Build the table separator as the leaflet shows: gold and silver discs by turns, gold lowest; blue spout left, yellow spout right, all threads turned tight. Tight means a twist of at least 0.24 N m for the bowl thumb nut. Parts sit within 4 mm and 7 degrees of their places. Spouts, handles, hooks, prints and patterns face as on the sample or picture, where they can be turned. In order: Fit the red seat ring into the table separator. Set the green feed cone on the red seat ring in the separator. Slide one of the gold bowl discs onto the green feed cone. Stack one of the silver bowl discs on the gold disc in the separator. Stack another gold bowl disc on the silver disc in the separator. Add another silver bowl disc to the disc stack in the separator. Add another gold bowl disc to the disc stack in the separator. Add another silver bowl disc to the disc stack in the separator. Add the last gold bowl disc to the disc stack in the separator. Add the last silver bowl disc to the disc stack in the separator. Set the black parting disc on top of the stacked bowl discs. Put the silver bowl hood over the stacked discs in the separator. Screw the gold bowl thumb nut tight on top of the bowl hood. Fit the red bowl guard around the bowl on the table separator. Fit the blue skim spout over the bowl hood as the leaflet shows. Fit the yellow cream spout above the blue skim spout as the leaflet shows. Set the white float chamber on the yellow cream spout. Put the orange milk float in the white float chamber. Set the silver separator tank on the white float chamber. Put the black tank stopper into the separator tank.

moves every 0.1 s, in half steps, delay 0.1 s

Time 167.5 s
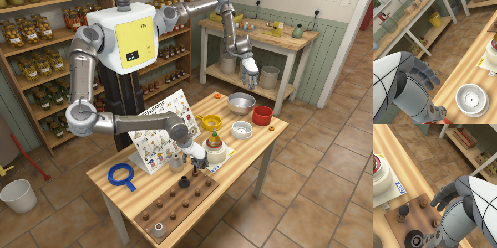C539 R502703426480596518594524475056t513514634i525587636m507587636r489544571e401630422 L585671545501600500464500593043t514479634i526420635m507420635r489456571e554582645

R445532417498508501500
R445532417498508501500
R445530417497506500500
R445532417497506500500
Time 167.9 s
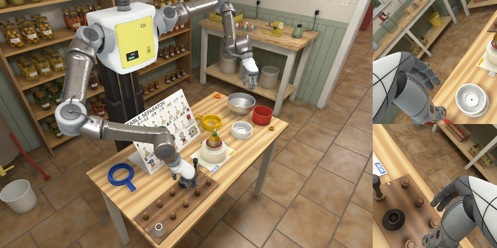C539 R491711408481596518592524470056t513514634i525587636m507587636r489544571e393629421 L585671545501600500464500593043t514479634i526420635m507420635r489456571e554582645

R445532417497506500500
R446530418498506501500
R446530418498508501500
R447530420497508500500
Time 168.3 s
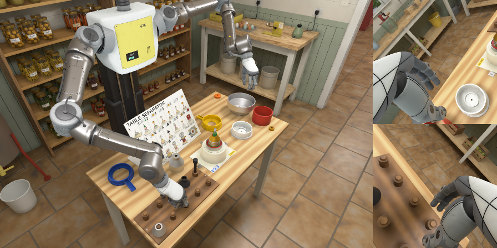C539 R479718389481596519590524465056t513514634i525587636m507587636r489544571e390630421 L584671545501600500464500593043t514479634i526420635m507420635r489456571e554582645

R451530425497506500500
R456524433498504501500
R469516453498504501500
R480508472e516502501
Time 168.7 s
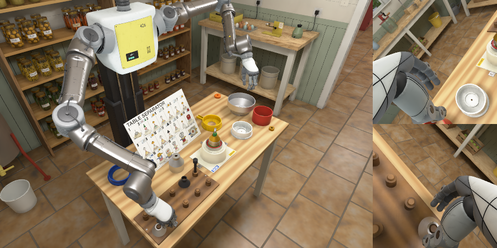C539 R470724374482596519589524461056t513514634i525587636m507587636r489544571e393632422 L584671545501600500464500593043t514479634i526420635m507420635r489456571e554582645

R490504490e512498499
R496498498497500500500
hold
hold
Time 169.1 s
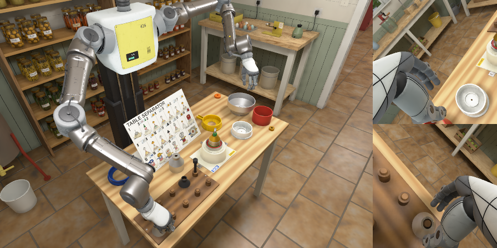C539 R469724373482597518589524461056t513514634i525587636m507587636r489544571e393631421 L584671545501600500464500593043t514479634i526420635m507420635r489456571e554582645

hold
hold
R500500503
hold
R500498503
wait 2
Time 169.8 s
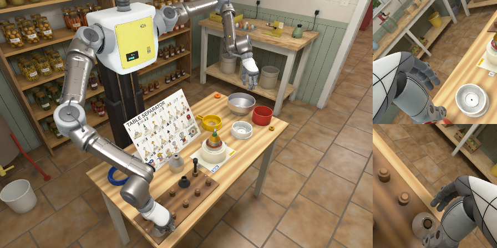C539 R470725373482597518589524461056t513514634i525587636m507587636r489544571e393631421 L584671545501600500464500593043t514479634i526420635m507420635r489456571e554582645

hold
R497508502
R497520502
R498530504
R500536503500502500500
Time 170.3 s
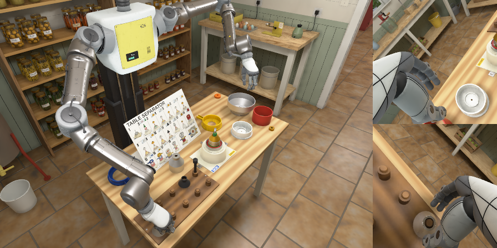C539 R470729373482597518589524461056t513514634i525587636m507587636r489544571e395634423 L584671545501600500464500593043t514479634i526420635m507420635r489456571e554582645

R498530501
R498520501t500503500i500498500m500497500
R498508501t501506500i500495500m500494499
R498502501m500494499
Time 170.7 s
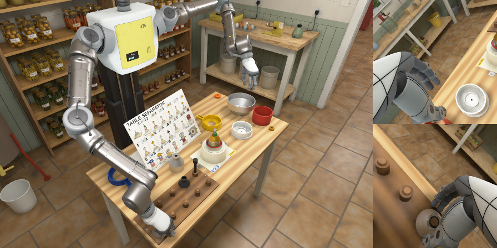C539 R470734373482597518588524460052t513517634i525585636m507584636r489544571e398637424 L585671545501600500464500593043t514479634i526420635m507420635r489456571e554582645

Rt501505500i500495500m500494500
Rt501504500i500495500m500495500
Rt500500499i500494500m500501500
Ri500494500
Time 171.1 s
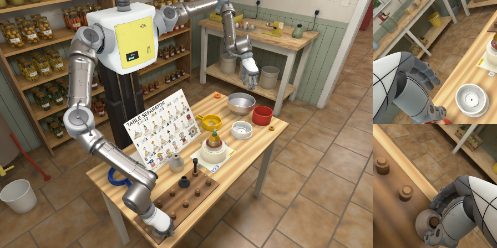C539 R470734373482597518588524460044t513519634i525578636m507580636r489544571e398637424 L584671545501600500464500593043t514479634i526420635m507420635r489456571e554582645

Ri500494500
Rt500502500i500499500m500499500
Rt500507499i500499499m500496499r500500498
Rt501508499r500500497
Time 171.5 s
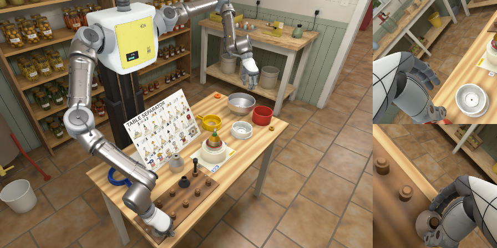C539 R470734373482597518588524460042t513519634i526576636m507580635r489544571e398637424 L584671545501600500464500593043t514479634i526420635m507420635r489456571e554582645

Rt500507499i500497499m500497499r500500497
Rt500505500r500500497
R497498502t500505500r500500497
R497488502t500505500r500500497
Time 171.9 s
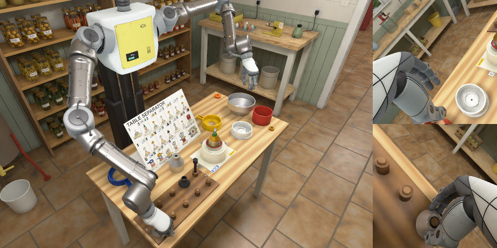C539 R470734373482597518588524460040t514521634i526575635m507580635r489544567e398637424 L584671545501600500464500593043t514479634i526420635m507420635r489456571e554582645

R498474504t500505500m500497500r500501497
R501460504
R504452512t500505499i499497500m500496499
R517448534502500499500
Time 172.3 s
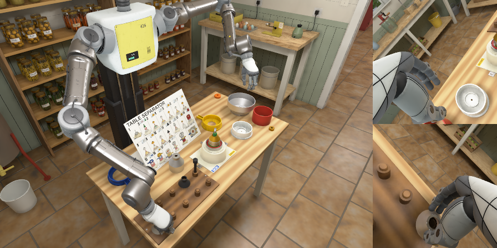C539 R470727374482597518588524460039t514522634i526574635m507580635r489545564e393633422 L584671545501600500464500593043t514479634i526420635m507420635r489456571e554582645

R532448558t500506499m500495499r500501500
R544452574502500499500e487478492
R549458581
R550460583502498499500
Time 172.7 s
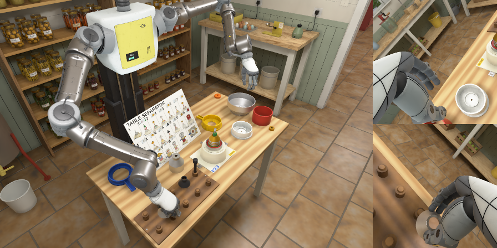C539 R479716389483597518589523460039t514521634i525574635m507579636r489545564e389629420 L584671545501600500464500593043t514479634i526420635m507420635r489456571e554582645

R549464585503498498500
R549464585
R549464585t500506499
R549464585502500499500t500506499
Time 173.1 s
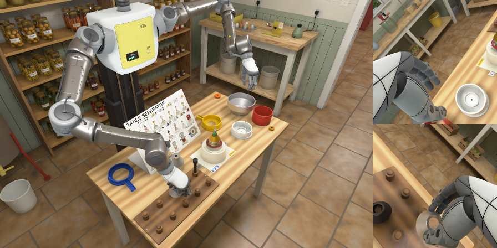C539 R490709407483597519589523461039t514521634i525573635m507579636r489545564e391630421 L584671545501600500464500593043t514479634i526420635m507420635r489456571e554582645

R551466584t500506499
R551466584503500498500t500506499e540504504
R550464583t500506499
R548464584500500497500t499506499
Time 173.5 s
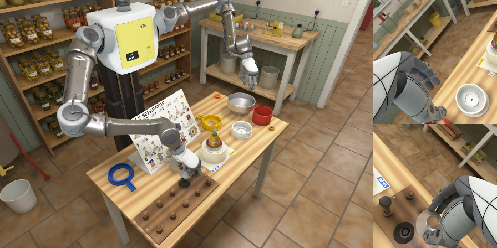C539 R502701426485597520589522461039t514521634i525573635m507579636r489545564e398631421 L585671545501600500464500593043t514479634i526420635m507420635r489456571e554582645

R548464584500500497500t499506499
R548464584t499506499
R549464585502498499500t499506499
R551464584503498498500t499506499
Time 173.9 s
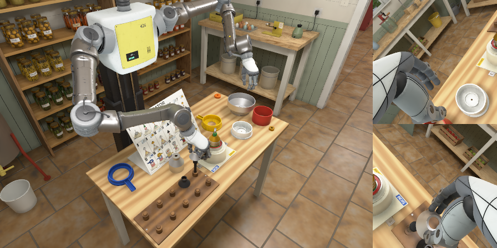C539 R513694444486597520590521461039t514521634i525573635m507579636r489545564e409634424 L585671545501600500464500593043t514479634i526420635m507420635r489456571e554582645

R550466583t499506499e566500516
R548466584t499506499i500499500e568498520
R548466584500500497500t499506499e570500526
R549470585t499506500
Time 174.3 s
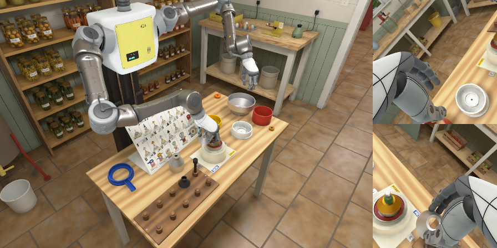C539 R524687463487597521590520461039t514521634i526574635m507579636r489545564e424634429 L585671545501600500464500593043t514479634i526420635m507420635r489456571e554582645

R549478585t499506499
R547492579500500497500t499506499
R539508568502500496500t499506499
R522518544t499506499
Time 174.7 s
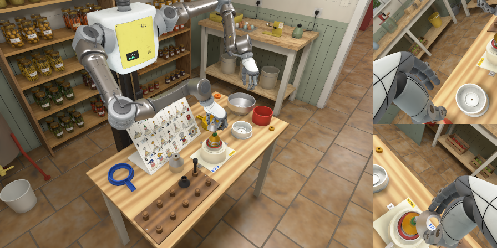C539 R535685480488597522590520461039t514522634i526574635m507579636r489545564e437637438 L585671545501600500464500593043t514479634i526420635m507420635r489456571e554582645

R507522520t499506499
R498514504t499506499
Rt499506499
Rt499506499
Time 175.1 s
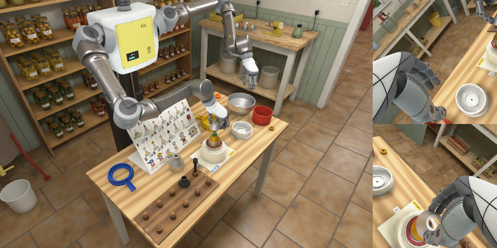C539 R536688482489597522590519461039t514522634i526574635m507579636r489545564e438639440 L584671545501600500464500593043t514479634i526420635m507420635r489456571e554582645

Rt499506499
Rt498506499
Rt498506499
Rt498506499
R496498498t498506499
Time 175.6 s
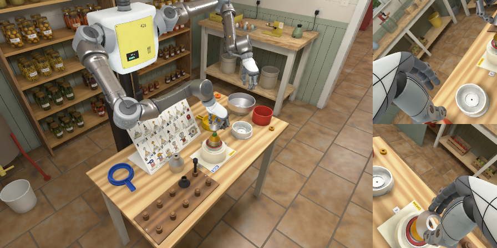C539 R536688482489597522590519461039t514522634i526574635m507579636r489545564e438639440 L585671545501600500464500593043t514479634i526420635m507420635r489456571e554582645

Rt498506499
Rt498506499
Rt498506499
Rt498506499
R498500501501500502500t498506499
R502502499501500504500t498506499
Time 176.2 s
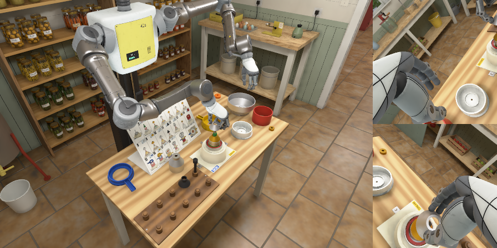C539 R536688482489597522590520461039t514522634i526574635m507579636r489545564e438639440 L585671545501600500464500593043t514479634i526420635m507420635r489456571e554582645

R502516499499500506500t498506499
R500538500499500506500t498506499
R500550500t498506499e505514514
R498552501t498506499
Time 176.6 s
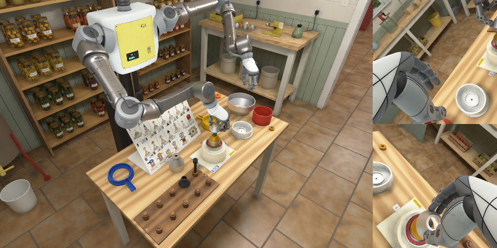C539 R537694482484596522589523461039t514522634i526574635m507579636r489545564e440640442 L585671545501600500464500593043t514479634i526420635m507420635r489456571e554582645

R497542500t498506499
R496528501t498506499
R496518501t498506499
R497516500t498506499
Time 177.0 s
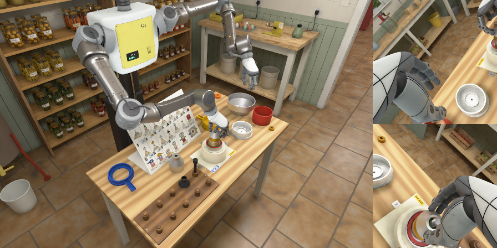C539 R537703482484596522589523461039t514522634i526574635m507579636r489545564e439644444 L585671545501600500464500593043t514479634i526420635m507420635r489456571e554582645

R497514500t498506499
R498512501t498506499
R498508501t499503500i500499500m500498499
R497504500t500501500i500499500m500499500
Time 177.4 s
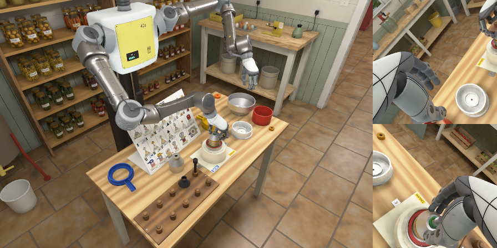C539 R537706482485596522589523461039t514522634i526574635m507579636r489545564e439645445 L585671545501600500464500593043t514479634i526420635m507420635r489456571e554582645

Rt500499500i500501500m500501500
hold
Rt500499500i500502500m500502500
Rt500499500i500502500m500502500
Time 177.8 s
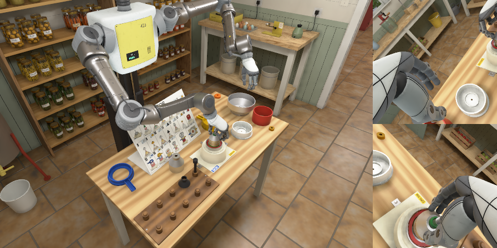C539 R537707482485596522589523461042t514520634i526575636m507581636r489545564e439645445 L585671545501600500464500593043t514479634i526420635m507420635r489456571e554582645

Rt499495500i500505500m500505500
Ri500509500r500499504
Rt500497500m500502500r500499505
Rt500501500r500499505
R496494501t500501500r500499504
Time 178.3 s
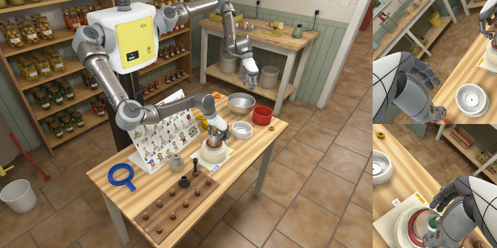C539 R537707482485596522589523461052t513516634i526584636m507585636r490544568e439645445 L585671545501600500464500593043t514479634i526420635m507420635r489456571e554582645

R496484501t500501500
R495472496
R486464488498500497500
R473464473494500495500t501503500i500497500m500496500
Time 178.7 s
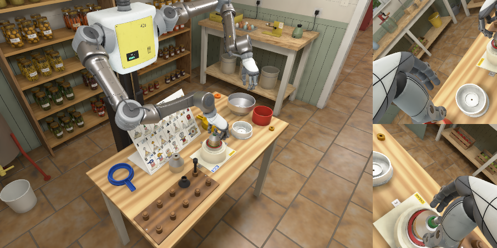C539 R536703482485596522589523461052t513517634i526585636m507585636r490544571e438644443 L585671545500600500464500593043t514479634i526420635m507420635r489456571e554582645

R454474450491500494500t501505500i500495500m500494500e455482458
R439484433492498496500t501505500i500495500m500494500
R433492428495498496500t501505500i500495500m500496500
R435496426496500498500i500498499m500498499
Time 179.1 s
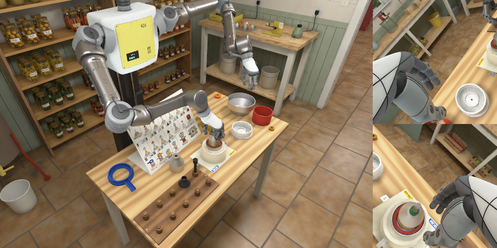C539 R526698470489598516590516461041t514521634i526580636m507579636r490544571e424641433 L585671545500600500464500593043t514479634i526420635m507420635r489456571e554582645

R433500425496500498500t500499500i500499500
R435502426495500496500t500500499i500499500m500499500
R435506426495500496500t500504499i500497500m500497500r500500499e426482472
R433514428495500496500t500501500i499500500m500501500r500500501e426482477
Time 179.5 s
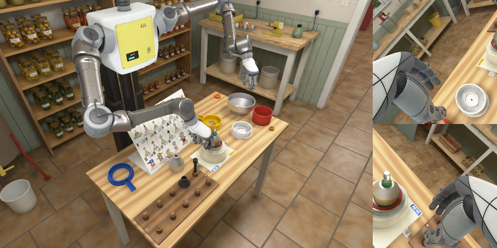C539 R513699453492599513591512460038t514523634i526577635m507577635r490544571e407638426 L585671545500600500464500593043t514479634i526420635m507420635r489456571e554582645

R436522428492500496500t500504500i500498500m500499500r500500499
R439536433491500494500t500499501i500501500m500501500r500500501
R445552441491500494500
R454564454491500494500m500501500
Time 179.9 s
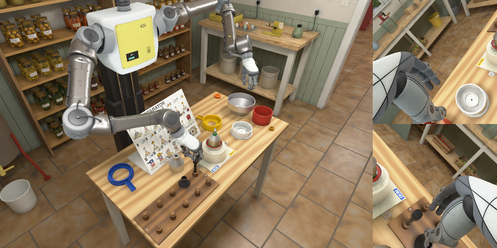C539 R500705437496600507591507460035t514525634i525576635m507576635r490543571e391639425 L585671545501600500464500593043t514479634i526420635m507420635r489456571e554582645

R468570469491500494500
R480566482494500495500
R491548494495500496500e496528518
R496528501e503516510
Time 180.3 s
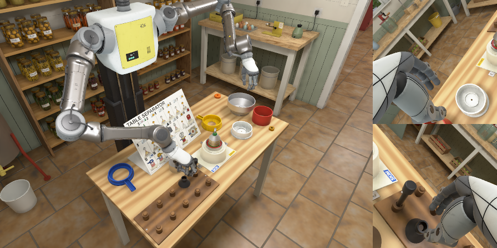C539 R494719431499600502591502460037t514524634i526577635m507577635r490544572e386646429 L584671545501600500464500593043t514479634i526420635m507420635r489456571e554582645

Re504508505
hold
hold
hold
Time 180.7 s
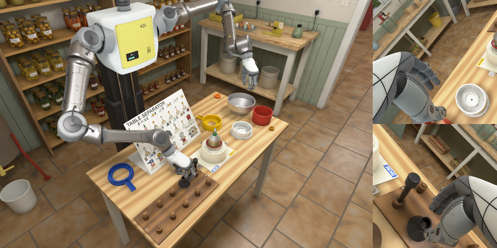C539 R494722431500600501591501460037t514524634i526577635m507577635r490544572e386647430 L585671545501600500464500593043t514479634i526420635m507420635r489456571e554582645

R497506500499500498500
R498516501
R500524503
R500528500
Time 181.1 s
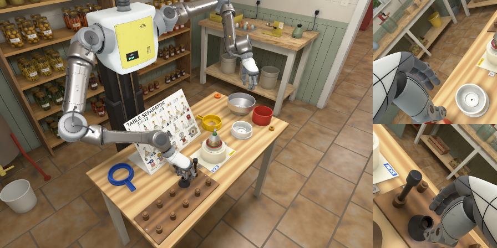C539 R494725431500600500591500460037t514524634i526577635m507577635r490544572e386649431 L585671545501600500464500593043t514479634i526420635m507420635r489456571e554582645

R497524500
R498516501499502498500t501503500i500499500m500498500
R498508501t501506500i500496500m500495500
R497504500t501506500
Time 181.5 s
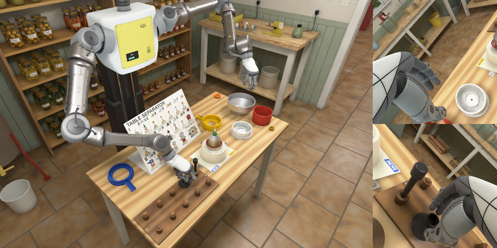C539 R495729431501600500591499459032t515527634i526576635m507575635r490544572e387652434 L585671545501600500464500593043t514479634i526420635m507420635r489456571e554582645

Rt501505500i500496500m500495500
Rt501505500i500496500m500495500
Ri500496500m500495500
Rt500499500i500495500m500500499
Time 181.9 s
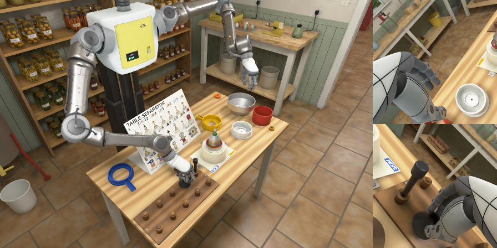C539 R495730431501600500591499459023t515531635i526571635m507570636r490544572e387652434 L585671545501600500464500593043t514479634i526420635m507420635r489456571e554582645

Ri500495500m500501499
Rt501504499i500500499m500498499
R498496501t501510498i500500499m500496500r500500499
R498488501t501511498m500495500r500500497
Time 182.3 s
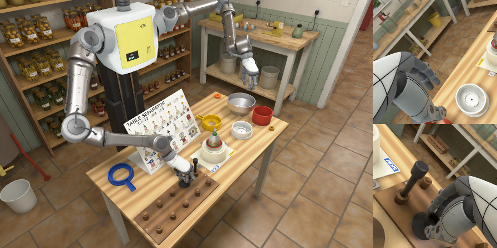C539 R495729431501600500591499459022t515531634i526570635m507570635r490544572e387652434 L585671545501600500464500593043t514479634i526420635m507420635r489456571e554582645

R497474500t501508498i499498500m500496499
R497460500t501507498i499496499m500495498r500500497e502474482
R498450501t501508498i499495499m500494497r500500497
R502432506t501508498r500500497
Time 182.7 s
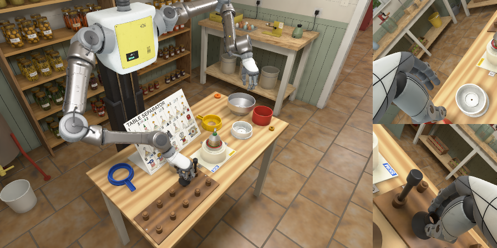C539 R495722431501600500591499459021t516532634i526569635m507570635r490544568e386648430 L585671545501600500464500593043t514479634i526420635m507420635r489456571e554582645

R505416511t501509498r500500497
R512408521r500500497
R521406529t501511497m499494498r500501497e528456475
R532412541501498502500t501512497i499495499r500501497
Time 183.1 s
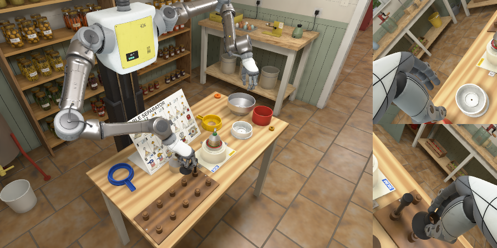C539 R498703435501600499591499459021t515532634i526569635m507570635r490544564e388639425 L584671545501600500464500593043t514479634i526420635m507420635r489456571e554582645

R539420551t501513497m499493498
R546432560t501512497m500493498r500501498
R551442567t501512497
R554452572t501512497r499501499
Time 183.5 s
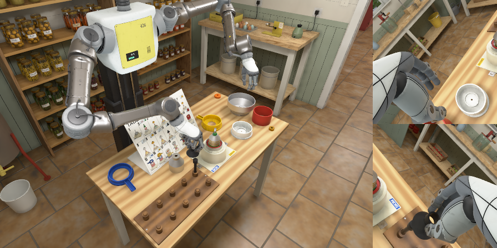C539 R508688448500600500591500459020t516533634i525569635m507569635r490545561e401636425 L585671545501600500464500593043t514479634i526420635m507420635r489456571e554582645

R558460577t501512497r499501499e591500516
R559468578t501512497m500493497e594500521
R561472577t501512497e593502529
R559476578t500512497e590504536
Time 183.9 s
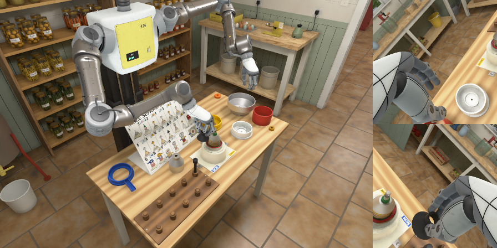C539 R521681465500600500591500459020t516532634i525569635m507569635r489546560e421637429 L585671545501600500464500593043t514479634i526420635m507420635r489456571e554582645

R558482577t500512497e588504543
R553498573t500512497e577510545
R544512562t500512497e562514544
R527520537t500512497
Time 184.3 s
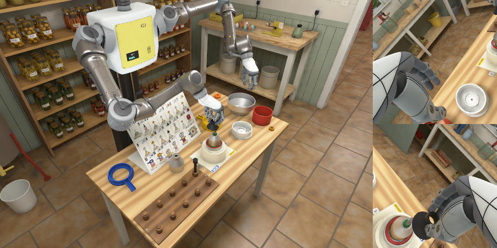C539 R533680480500600500591500459021t516532634i525569635m507569635r489546560e437639439 L585671545501600500464500593043t514479634i526420635m507420635r489456571e554582645

R509522516t500512497
R500514503t500512497
Rt500512497
Rt500512497
